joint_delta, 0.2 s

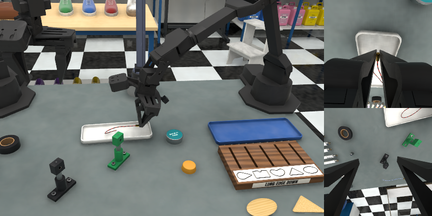R joints 41 5 82 -1 92 45, 353 -218 234, 1 0 -100, 6 100 0, 66. L joints 68 29 87 4 51 -18, 243 -9 33, 3 -23 -97, 99 11 1, 5. Camera 900 -33 514, -83 11 -54, 10 99 5

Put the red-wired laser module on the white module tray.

L500500503501495501495
